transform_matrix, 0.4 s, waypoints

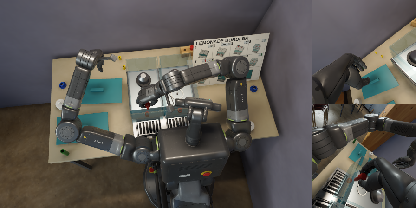R 288 174 305, 2 0 -100, 4 100 0, 16, tips 15 32 124, 24 63 125, 7 62 126, -10 43 56, -22 42 51. L 511 378 312, -9 0 -100, -100 4 9, 28, tips 15 -25 125, 21 -68 125, 4 -68 125, -12 -68 122, -28 -71 109. Base. Camera -116 192 1343, 36 -5 -93, -12 -99 1
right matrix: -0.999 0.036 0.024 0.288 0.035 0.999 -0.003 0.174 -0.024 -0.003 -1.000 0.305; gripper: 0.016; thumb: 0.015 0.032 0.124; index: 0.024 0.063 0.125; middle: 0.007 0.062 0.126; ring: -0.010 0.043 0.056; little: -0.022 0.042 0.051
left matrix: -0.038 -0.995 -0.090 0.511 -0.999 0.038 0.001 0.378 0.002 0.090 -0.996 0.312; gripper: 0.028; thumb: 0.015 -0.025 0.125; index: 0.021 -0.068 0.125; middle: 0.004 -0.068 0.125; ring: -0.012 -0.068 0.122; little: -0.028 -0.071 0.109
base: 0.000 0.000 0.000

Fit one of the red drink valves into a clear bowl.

right matrix: -0.999 0.036 0.023 0.288 0.036 0.999 0.004 0.176 -0.023 0.005 -1.000 0.291; gripper: 0.001; thumb: 0.017 0.055 0.115; index: 0.022 0.051 0.121; middle: 0.006 0.051 0.121; ring: -0.010 0.042 0.057
left matrix: -0.037 -0.995 -0.089 0.511 -0.999 0.037 0.001 0.378 0.002 0.089 -0.996 0.311; thumb: 0.015 -0.026 0.125; little: -0.028 -0.070 0.109
